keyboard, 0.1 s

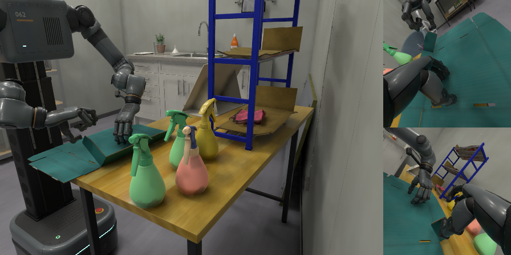R -338 305 818, 51 81 29, 71 -59 39, 29, tips 17 16 108, 27 78 109, 6 44 75, -13 40 66. L -268 394 993, 1 100 0, 24 0 97, 54, tips 17 -11 123, 27 -83 124, 6 -79 124, -16 -82 121. Base. Camera 413, 0 34 94, 100 1 0

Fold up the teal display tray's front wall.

R> a13 f2 w18 L> x15
